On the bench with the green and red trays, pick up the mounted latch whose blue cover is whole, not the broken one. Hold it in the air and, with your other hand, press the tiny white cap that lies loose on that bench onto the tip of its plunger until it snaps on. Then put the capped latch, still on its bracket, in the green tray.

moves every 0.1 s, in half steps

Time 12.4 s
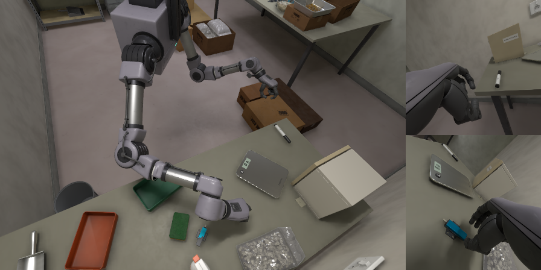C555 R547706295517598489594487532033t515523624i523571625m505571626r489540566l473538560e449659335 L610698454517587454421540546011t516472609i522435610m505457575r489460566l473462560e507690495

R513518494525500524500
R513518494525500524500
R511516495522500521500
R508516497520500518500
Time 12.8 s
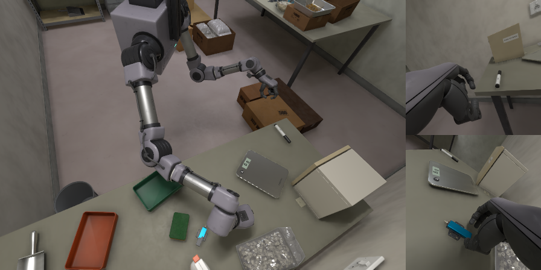C555 R549710295502600507595496531033t515523624i523571625m505571626r489540566l473538560e469660338 L610698454517587454421540546011t516472609i522435610m505457575r489460566l473462560e507690495

R504522499512500514500
R503528500505500507500
R500530500
R500524500
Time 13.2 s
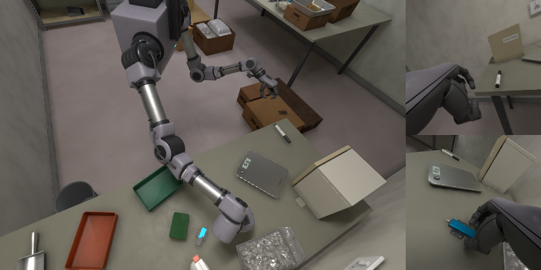C555 R549715295496599514595500531033t515523624i523571625m505571626r489540566l473538560e479658340 L610698454517587454421540546011t516472609i522435610m505457575r489460566l473462560e507690495

R500514500
hold
hold
hold
hold
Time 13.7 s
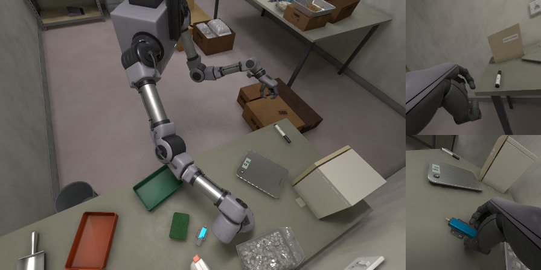C555 R550716295496599513595499531032t515523624i523571625m505569624r489540566l473538560e480658341 L610698453517587454421540546011t516472609i522435610m505457575r489460566l473462560e507690495

R497504500t500502500i500498500m500499501
R497502500t500504500i500496500m500497501
hold
Rt500503500i500496500m500496500
Rt500503500i500496500m500496500
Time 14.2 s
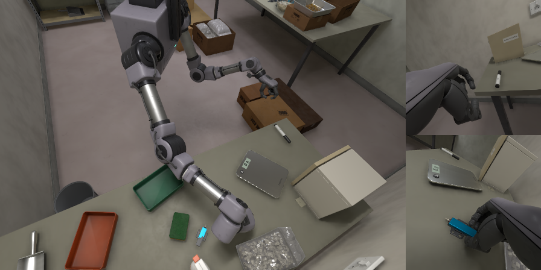C555 R550716295496599513595499531024t515527624i522566625m505565625r489540566l473538560e480658340 L610698453517587454421540546011t516472609i522435610m505457575r489460566l473462560e507690495

Ri500496500m500496500
Rt500503500i500496500m500496500
Rt500500501i500501500m500496501
Rt500498501m500496501
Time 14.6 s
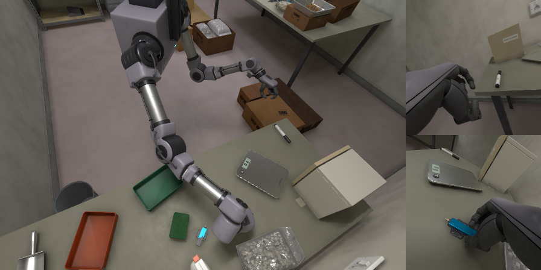C555 R550716295496599513595499531020t515528625i522565625m505560625r489540566l473538560e480658340 L610698453517587454421540546011t516472609i522435610m505457575r489460566l473462560e507690495

Rt500498500m500496501
R496504501m500495500
Rm500495500
Rt501517496i499493498m500495497r500500499l500500499
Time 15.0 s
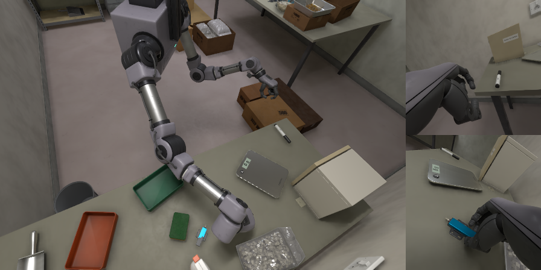C555 R550716295496599513595499531020t515525624i522566625m505556625r489540566l473538559e480658340 L610698453517587454421540546011t516472609i522435610m505457575r489460566l473462560e507690495

Rt503533489i499486496m500490494r500500497l500500497
Rt504542481i498481493m500484490
Rt503537482i499485494m500482490r500500497
Ri499484493m500480489r500500497l500500498
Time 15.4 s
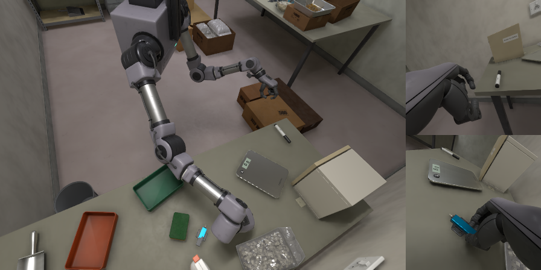C555 R549716295496599513595500531012t516532624i522561624m505557625r489540563l473538557e480658340 L610698453517587454421540546011t516472609i522435610m505457575r489460566l473462560e507690495

Rl500500498
R500500500r500500497l500500498
Ri499484494r500500497l500500498
R501500502t502533485i499485495m500481491l500501498
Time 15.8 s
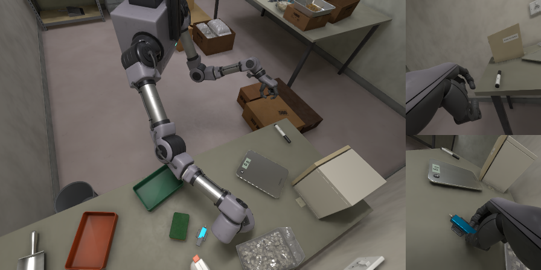C555 R550716295496599513595500531012t516532624i522561624m505558625r489540559l473538554e480658340 L610698453517587454421540546011t516472609i522435610m505457575r489460566l473462560e507690495

Rt501526490i499489497m500485493r500501497l500501498
Rt501525490i499489496l500501498
R498500501
Rr500501499l500501499
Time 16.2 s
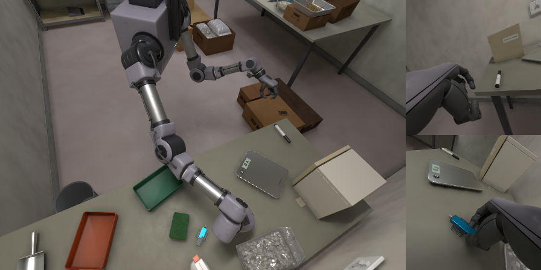C555 R550716295496599513595500531012t516532624i522561624m505558625r488541557l473539552e480658340 L610698453517587454421540546011t516472609i522435610m505457575r489460566l473462560e507690495

hold
hold
R500492500
R500482500
R500472500
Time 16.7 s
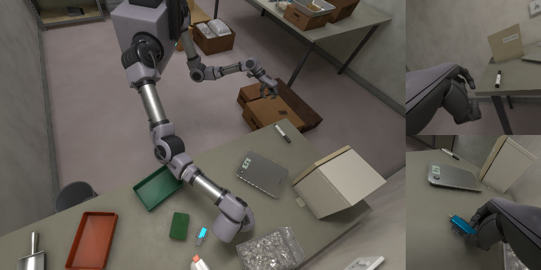C555 R549714295496599513595500531012t516532624i522561624m505558625r488542556l472539551e479658340 L610698454517587454421540546011t516472609i522435610m505457575r489460566l473462560e507690495

R499466498
R497456500493500493500
R493452505485500486500
R489456513479500481500t501527489i499488495m500484491r500501500l500501499
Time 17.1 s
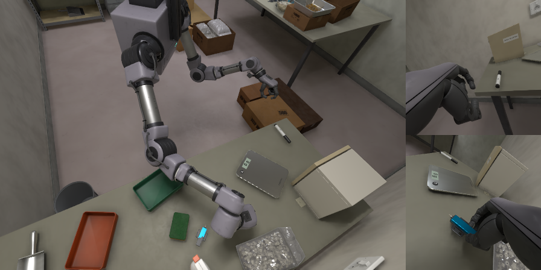C555 R549705295501600507595497531012t516532624i522561624m505558625r488542556l472539551e469659337 L610698453517587453421540546011t516472609i522435610m505457575r489460566l473462560e507690495

R489460515477500477500t501531487i499486495m500482490
R490460517474500474500t502534484i499484494m500480489
R492460516474500474500t503536482i499484493m500479488
R490464514477500477500
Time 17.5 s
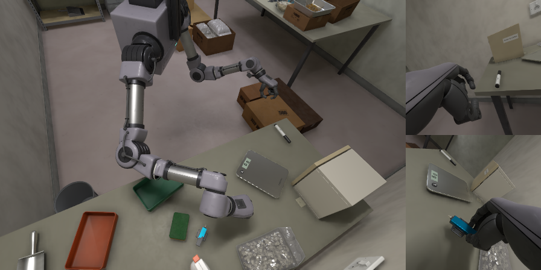C555 R548697297517598488594487532012t515532624i522560624m505558625r488543556l472540550e446654332 L610698454517587453421540547011t516472609i522435610m505457575r489460566l473462560e507690495

R492468513478500479500t504536483
R495476511483498483500
R499484508489498488500
R501492504495500493500t504533485i499486495m500481489r500500499
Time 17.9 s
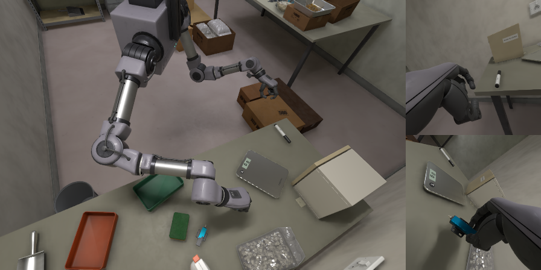C555 R547691299529593476592481535012t515532624i522560624m505558625r488543556l472540550e435641327 L610698454517587453421540546011t516472609i522435610m505457575r489460566l473462560e507690495

Rt502526490i499490497m500484492
Rt502525490
Ri499490496
hold
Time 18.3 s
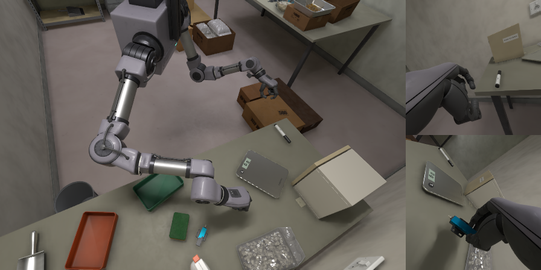C555 R547691300530592475592480535012t515532624i522561624m505558625r488543555l472540550e434640327 L610698454517587454421540546011t516472609i522435610m505457575r489460566l473462560e507690495

hold
hold
hold
B500501496
B501503489
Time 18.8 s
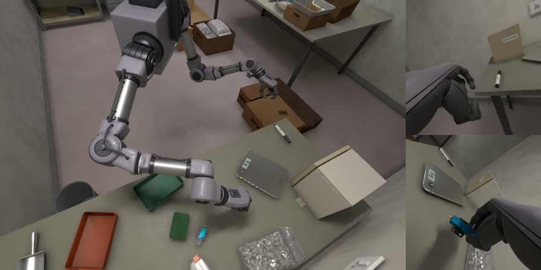C555 R546691299530592475592480534012t515532624i522560624m505558625r488543555l472540550e434640327 L610698453517587453421540547011t516472609i522435610m505457575r489460566l473462560e507690495

B501505481
R500500500 B501507473
B502509466
B503511459
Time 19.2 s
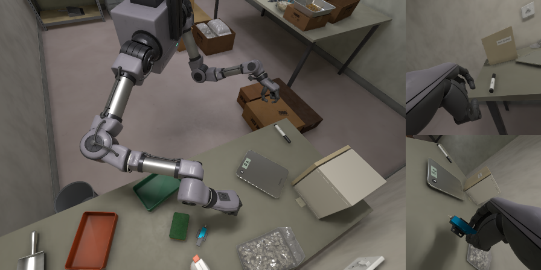C555 R535691295528592473594480528012t515532624i522560624m505558625r488543555l472540550e425640331 L610698444514587452425540552011t516472609i522435610m505457575r489460566l473462560e510690493

B503513452
B504515446
B504517439
B504518435
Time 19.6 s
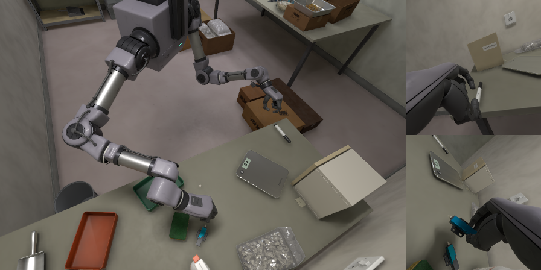C555 R510691290523592469597480512012t515532624i522560624m505558625r488543555l472540550e408640343 L608698425506587451434540564011t516472609i522435610m505457575r489460566l473462560e517690489

B505518431
B506520425
B506521422
Rt503525490 B506522418
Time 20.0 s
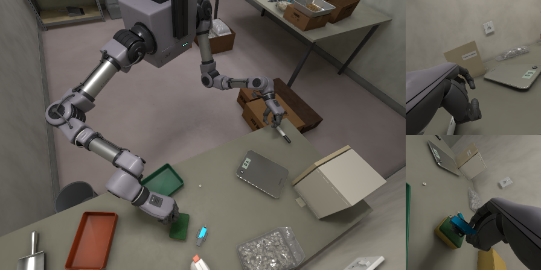C555 R476691289516592465597480491012t515532624i522560624m505558625r488543555l472540550e387640363 L600698399495587451450540576011t516472609i522435610m505457575r489460566l473462560e526690482

B506522417
Rm500484491 B506522416
B506522415
Ri499489496 B507523414
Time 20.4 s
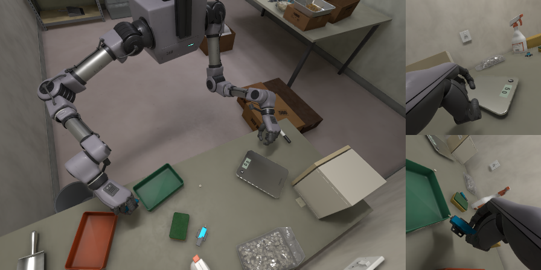C555 R437691297507592462592479467012t515531624i522560624m505558625r488543555l472540550e369640391 L584698373483587454470540586011t516472609i522435610m505457575r489460566l473462560e533690472

B506523416
B506522418
B506521419
B506520423
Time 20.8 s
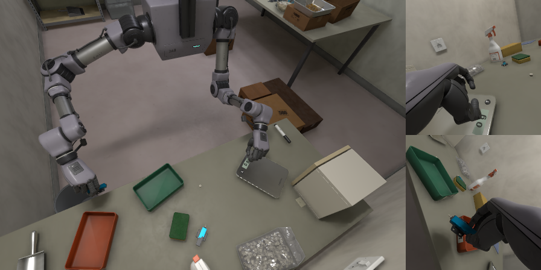C555 R401691314497592461581479446012t515531624i522560624m505558625r488543555l472540550e359640422 L563698352472587459492540591011t516472609i522435610m505457575r489460566l473462560e537690460

B505520427
B505519429
B504518435
B504516440
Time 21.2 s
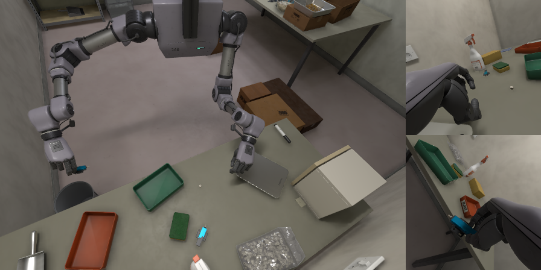C555 R376691335490592463568480430012t515531624i522560624m505558625r488543555l472540550e356640449 L542698339464587466511540591011t516472609i522435610m505457575r489460566l473462560e539690450

B504514446
B503512454
B503511460
B502509468
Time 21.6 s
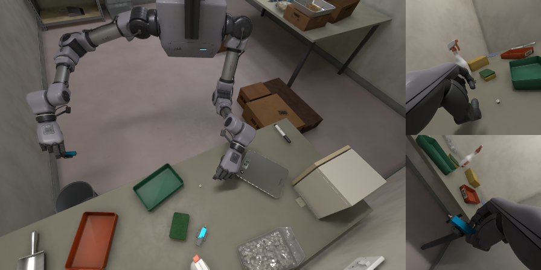C555 R360691353484592465558480421012t515531624i522560624m505558625r488543555l472540550e358640468 L526698332460587471524540588011t516472609i522435610m505457575r489460566l473462560e538690442

B501507475
B501505482
B501502490
hold
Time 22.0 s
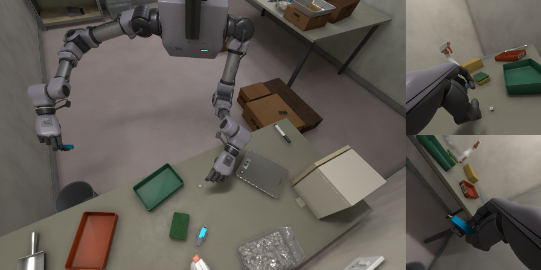C555 R355691360482592466553480418012t515531624i522560624m505558625r488543555l472540550e359640476 L519698330458587474529540587011t516472609i522435610m505457575r489460566l473462560e538690439

hold
hold
hold
L496508498506500498500
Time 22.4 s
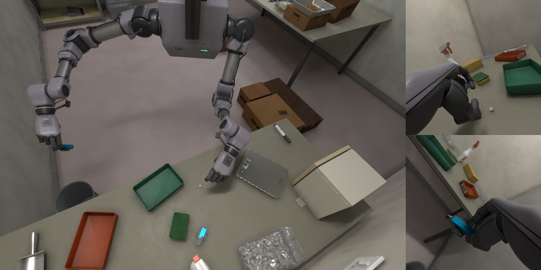C555 R355691360482592466553480418012t515531624i522560624m505558625r488543555l472540550e359640476 L519698330458587474529540587011t516472609i522435610m505457575r489460566l473462560e538690439

L491518494514500495500
L484530492523502494500
L480536489527502493500
L479542488533502491500
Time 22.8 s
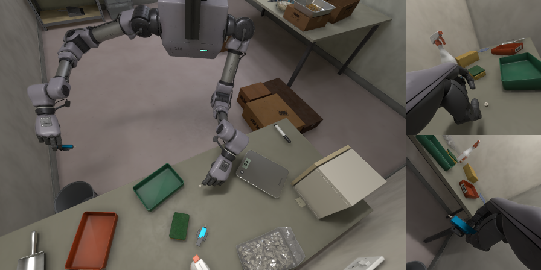C555 R355691360482592466553480418012t515531624i522560624m505558625r488543555l472540550e359640476 L516704329461591487531526591011t516472609i522435610m505457575r489460566l473462560e535687434

L476546487535502490500
L476546487535502490500
L480542489530502491500
L488538494520502493500
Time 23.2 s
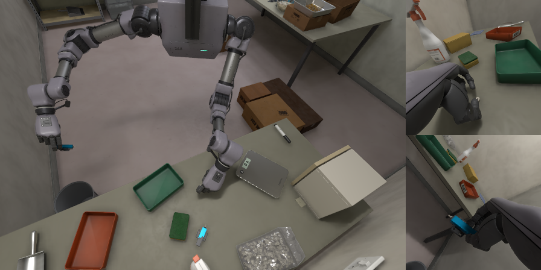C555 R355691360482592466553480418012t515531624i522560624m505558625r488543555l472540550e359640476 L512713328467594508533503594011t516472609i522435610m505457575r489460566l473462560e533680424

L493536497509502496500
L498534501
L500526500
L500514500
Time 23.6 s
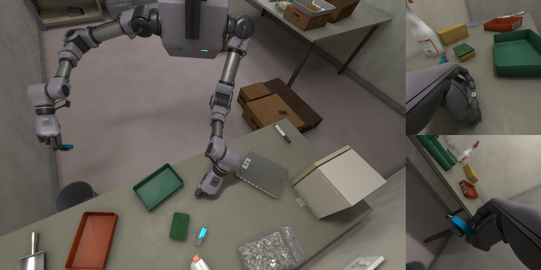C555 R355691360482592466553480418012t515531624i522560624m505558625r488543555l472540550e359640476 L511720327469594515535496594011t516472608i522436610m505457575r489460566l473462560e533679422

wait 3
Lt498499501i500499500
hold
hold
L501504502t499497501i500503501
L500500500t499496501i499504501
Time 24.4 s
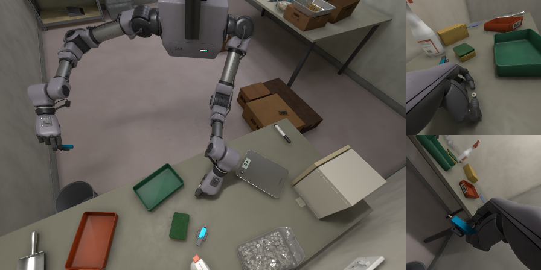C555 R355691360482592466553480418012t515531624i522560624m505558625r488543555l472540550e359640476 L511720327469594515534496594010t516471608i522436609m505457575r489460566l473462560e533679422

Li499505500
Lt500497500i500505500
Li500505500
Lt500498500i500505500
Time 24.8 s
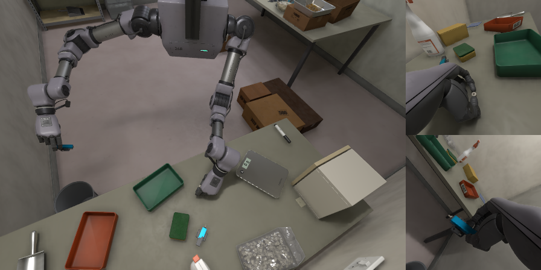C555 R355691360482592466553480418012t515531624i522560624m505558625r488543555l472540550e359640476 L511720327469594515534496594003t516467608i522442610m505457575r489460566l473462560e533679422

Lt500498501i500505500
Lt500501500i500501499
Rt502525491 Lt500499499i500502498m500500498l500500499
Lt500497498i500503497m500500497r500500497l500500497
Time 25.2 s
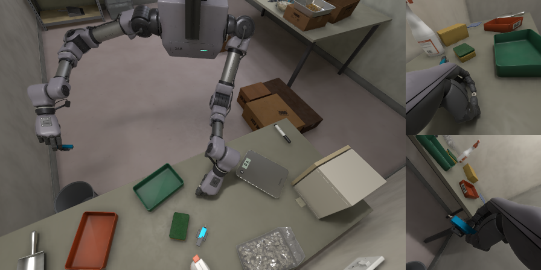C555 R355691360482592466553480418012t515531624i522560624m505558625r488543555l472540550e359640476 L511720327469594515534496594001t516467608i522445610m505457574r489460566l473462560e533679422

Lm500500497
Li500503499m500500497r500500497
R503500498 L500498500t500499500m500500497r500500497l500500498
R518500494502502496500 L500490500m500500497l500500498
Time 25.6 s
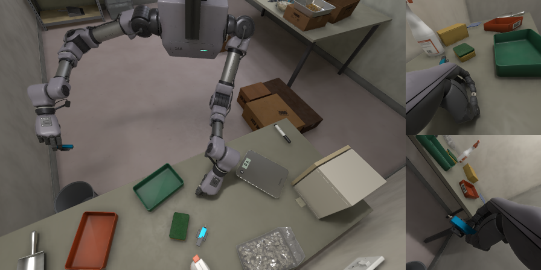C555 R355691360482592466553480418013t515531624i522560624m505557625r488543555l472540550e359641475 L511720327469594515534496594000t516466607i522445609m505456570r489460562l473462557e533679422

R538500488505504489500 L500480500i500502499m500500497r500499498l500499498
R561500479508506484500 L500470500t501498500
R581500472511508477500 L499460498501498502500
R595500467513510474500 L495444496503496508500
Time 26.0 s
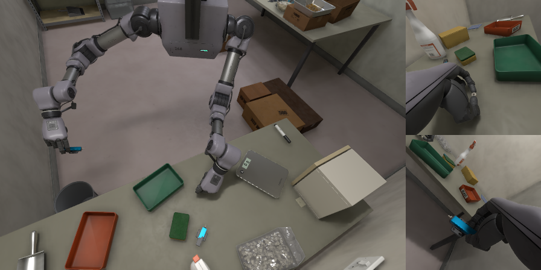C555 R367691356491596472547479414013t515531624i522560624m505557625r488543555l472540550e365655471 L511715327469594515534496594001t516467608i522445609m505456567r488459560l473462555e532678422

R599500464513510474500 L488436494506494515500
R604500463515510472500 L481444491510492525500
R601502466515512472500 L480458489513490532500
R601502466514512471500 L476466490514488534500
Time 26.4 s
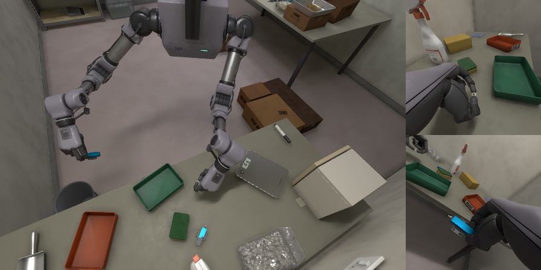C555 R390691349509598482536480409013t515531624i522560624m505557625r488543555l472540550e382672457 L507702326453586519529495596001t516467608i522445609m505456567r488459560l473462555e534676419

R602502467515510470500m500485493 L476468490514488534500
R599502467515510470500 L474468491514488534500
R602502464515512470500 L473468490514486534500
R601504466514512471500 L476470490514486534500
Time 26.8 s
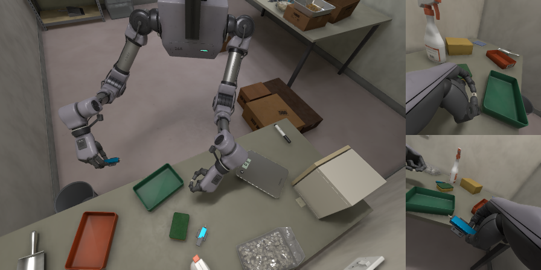C555 R412692342530595491524483404013t515531624i522560624m505557625r488543555l472540550e400681444 L500695324432570522522491597001t516467608i522445609m505456567r488459560l473462555e536675417

R600504468514510471500 L476470490513488535500
R602504467514510471500 L474468491513488535500
R603504466516512471500 L474468491513486535500
R601502466515512472500 L475472493513488532500
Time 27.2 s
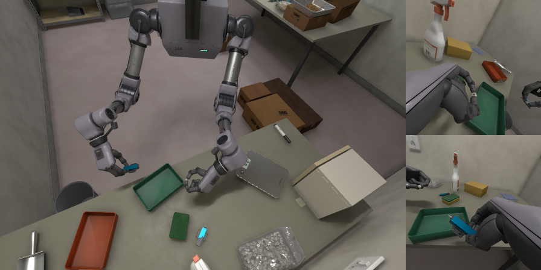C555 R432692336547588497514489402013t515531624i522560624m505557625r488543555l472540550e419684434 L495688322416551521516487598001t516467608i522445609m505456567r488459560l473462555e538675417

R602504467514510471500 L475474493512490528500
R602506467514510471500 L479478495509490523500
R599504467513510474500 L485486496506494515500
R594498470511510477500m500485492 L494494499503496508500
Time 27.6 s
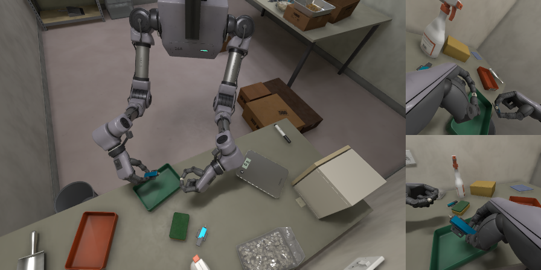C555 R456693328566575502504499400013t515531624i522560624m505557625r488543555l472540550e435683428 L490682321407532517512482598001t516467608i522445609m505456567r488459560l473462555e537676418

R588492475509508481500 L499496498
R566486483505504489500
R542484490502502496500
R518488494
